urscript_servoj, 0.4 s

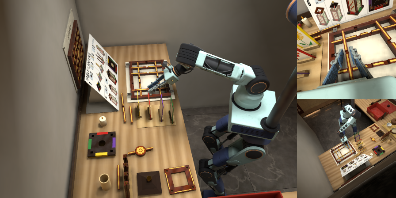R joints -17 64 -51 125 131 78 40, 562 -101 33, 72 27 -64, 34 -94 -1, 25. Torso joints 368. Base. Camera 299 983 1173, 17 -65 -74, -97 -25 0
servoj([-0.2975, 1.1185, -0.8896, 2.1747, 2.2893, 1.3608, 0.7012])
rq_move(209)
set_torso([0.368])
set_base([0.000, 0.000, 0.0000])

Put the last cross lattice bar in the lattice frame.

servoj([-0.3076, 1.0943, -0.9058, 2.1815, 2.2633, 1.3464, 0.7162])
rq_move(212)
